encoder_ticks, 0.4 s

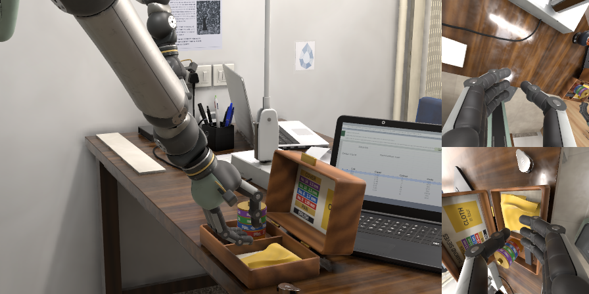R joints 68 70 -119 111 -5 -34 -82, 496 -341 91, 57 7 -82, -81 -9 -58, 16, tips 0 -18 145, 23 16 147, 0 16 147, -23 16 147. L joints 94 55 -116 107 -53 -1 -105, 509 244 191, 11 -24 -97, 41 -87 26, 18, tips 0 18 145, 23 -17 147, 0 -17 147, -23 -17 147. Torso joints 838. Base. Camera 113 -1430 529, 28 93 -24, 96 -29 0
2820,2848,694,3317,1989,1661,1112,16,0,-18,145,23,16,147,0,16,147,-23,16,147,3112,2677,728,3270,1450,2038,855,18,0,18,145,23,-17,147,0,-17,147,-23,-17,147,838,0,0,2048

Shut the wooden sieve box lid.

2922,2784,762,3264,1594,1771,1327,16,0,-18,145,23,16,147,0,16,147,-23,16,147,3112,2678,728,3270,1450,2037,855,18,0,18,145,23,-17,146,0,-17,147,-23,-17,146,838,0,0,2048
